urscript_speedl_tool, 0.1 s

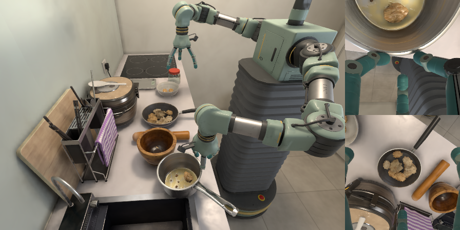R 46 361 927, 0 100 0, 7 0 -100, 142, tips 0 -82 147, 71 41 147, -71 41 147. L 119 564 455, 4 99 17, -75 -8 66, 38, tips 0 27 147, 22 -17 147, -23 -13 146. Camera 689, 0 61 79, 100 0 0

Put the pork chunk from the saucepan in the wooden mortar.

speedl(in_tool([0.001, 0.000, 0.000, 0.00, 0.00, 0.00]), a=5) # right
rq_move(0) # right
set_thumb([0.000, 0.000, 0.000]) # right
set_index([0.000, 0.000, 0.000]) # right
set_middle([0.000, 0.000, 0.000]) # right
speedl(in_tool([0.046, 0.030, -0.059, 0.07, 0.32, -0.22]), a=5) # left
rq_move(189) # left
set_thumb([0.000, 0.000, 0.000]) # left
set_index([0.000, 0.019, -0.002]) # left
set_middle([0.000, 0.000, 0.000]) # left
